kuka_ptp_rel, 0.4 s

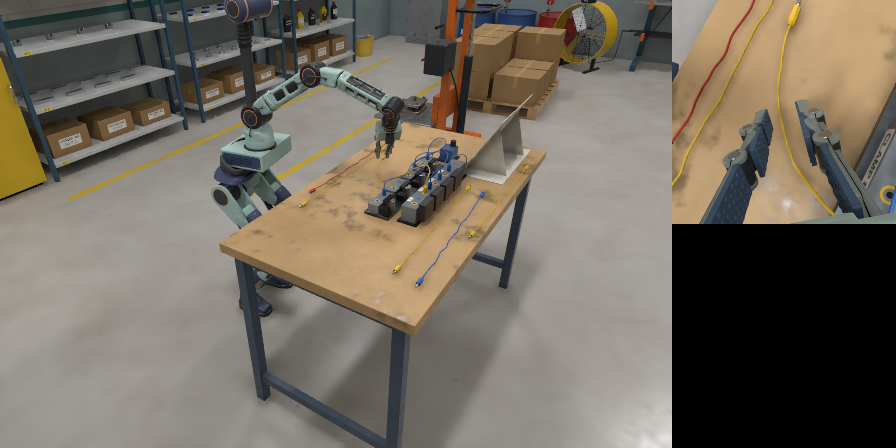R joints 2 50 -4 60 27 90 49, 593 71 108, -27 43 -86, 86 51 -1, 29. Torso joints 280. Base. Camera 1185 -1739 944, -35 77 -53, 92 40 -2

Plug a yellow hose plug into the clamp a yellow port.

PTP_REL {A1 3.71, A2 -2.97, A3 2.91, A4 13.46, A5 10.64, A6 -6.54, A7 2.05}
